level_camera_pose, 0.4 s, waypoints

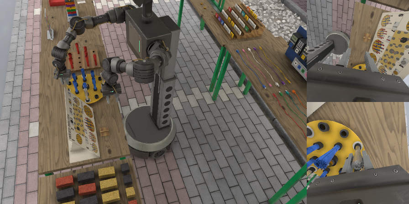R -595 1415 1395, 0 100 0, -100 0 -1, 26. L -196 1220 1062, 0 100 0, -97 0 -25, 42. Base. Camera 2343, 3 75 66, 100 -4 0
R351854599500600500400500499026 L451805516500600500403500475042 B500500500

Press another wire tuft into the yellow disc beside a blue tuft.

R351853599500600500400500499042
